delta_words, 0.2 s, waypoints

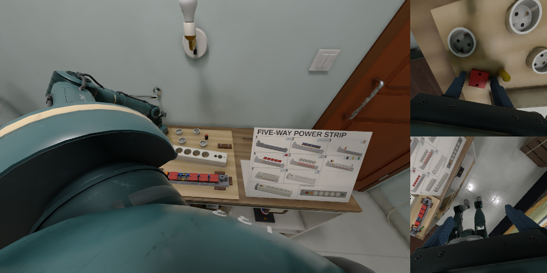R 381 163 4, 0 100 0, 68 0 -73, 110. L -252 575 543, 0 100 0, 86 0 -50, 53. Base. Head 47 45. Camera 600, 0 70 71, 100 0 0

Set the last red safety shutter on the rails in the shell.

R right 0 L left 1 tipaway 0 close 49 B500500500
